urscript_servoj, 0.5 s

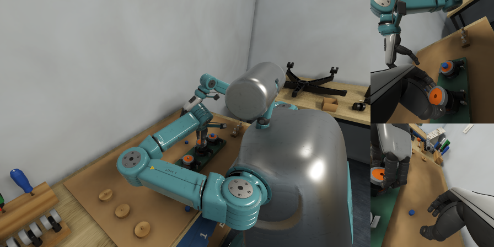R joints 96 46 -51 111 87 -82 2, 565 -148 120, 0 0 -100, 53 85 0, 36, tips 15 21 124, 21 72 126, 4 72 126. L joints 111 17 -74 125 68 -83 56, 443 -52 104, 0 0 -100, -62 78 0, 44, tips 15 -16 124, 21 -75 126, 4 -74 125. Torso joints 73. Base. Camera 79 534 630, 52 -67 -53, -81 -59 -4
servoj([1.6790, 0.8017, -0.8932, 1.9300, 1.5150, -1.4374, 0.0395]) # right
rq_move(160) # right
set_thumb([0.015, 0.021, 0.124]) # right
set_index([0.021, 0.072, 0.126]) # right
set_middle([0.004, 0.072, 0.126]) # right
servoj([1.9442, 0.2945, -1.2844, 2.1897, 1.1808, -1.4516, 0.9764]) # left
rq_move(139) # left
set_thumb([0.015, -0.016, 0.124]) # left
set_index([0.021, -0.075, 0.126]) # left
set_middle([0.004, -0.074, 0.125]) # left
set_torso([0.073])
set_base([0.000, 0.000, 0.0000])

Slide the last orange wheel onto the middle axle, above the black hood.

rq_move(159) # right
set_thumb([0.015, 0.022, 0.124]) # right
servoj([1.9303, 0.3023, -1.2940, 2.1993, 1.1654, -1.4453, 0.9775]) # left
rq_move(178) # left
set_thumb([0.016, -0.027, 0.123]) # left
set_index([0.021, -0.067, 0.124]) # left
set_middle([0.004, -0.070, 0.125]) # left
